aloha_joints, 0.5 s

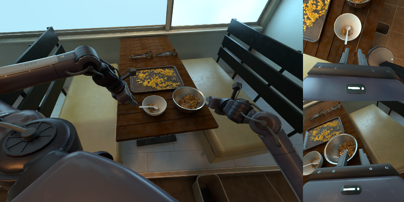R joints 49 19 -53 87 -35 -41 -106, 654 63 1082, 67 47 -58, 49 -86 -12, 35. L joints 78 105 -79 129 -61 2 -97, 402 371 1095, 41 -19 -89, -53 -85 -6, 26. Torso joints 845. Camera 119 50 1555, 54 40 -74, 60 -80 0
[1.354, 1.830, -1.371, 2.256, -1.061, 0.031, -1.696, 0.24, 0.851, 0.332, -0.923, 1.516, -0.613, -0.709, -1.851, 0.32, 0.845]

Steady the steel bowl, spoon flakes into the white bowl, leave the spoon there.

[1.379, 1.903, -1.318, 2.356, -1.112, 0.074, -1.643, 0.24, 0.828, 0.383, -0.873, 1.653, -0.718, -0.764, -1.760, 0.32, 0.845]
